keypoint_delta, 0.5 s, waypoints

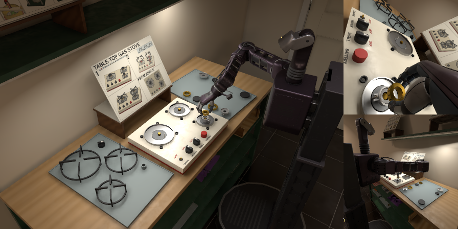R 173 964 1190, 0 100 1, -98 0 -21, 31, tips 13 17 104, 20 61 105, 5 61 106, -9 36 47, -19 35 43. Base. Camera 1873, 0 64 77, 100 0 0

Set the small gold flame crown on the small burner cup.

R500505496485499495514499501t500515497i499495499m500492498r500500500l500500500 B500500500
